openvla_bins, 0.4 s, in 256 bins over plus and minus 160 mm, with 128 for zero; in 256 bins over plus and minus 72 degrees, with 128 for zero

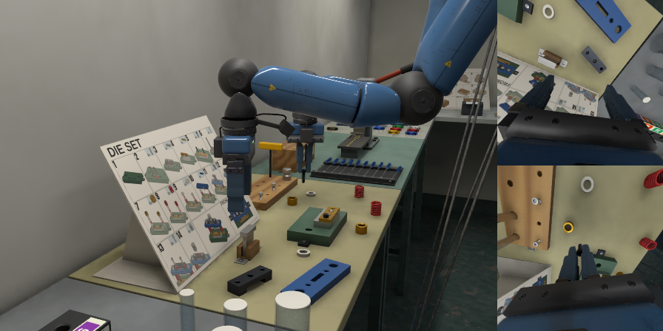R 150 5 1338, 0 97 25, 100 0 1, 12. L -17 59 939, 0 97 24, -12 24 -96, 94. Base. Camera 450, 0 -97 -25

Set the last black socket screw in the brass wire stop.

152 141 67 127 44 107 0 128 128 128 128 128 128 255 128 128 128
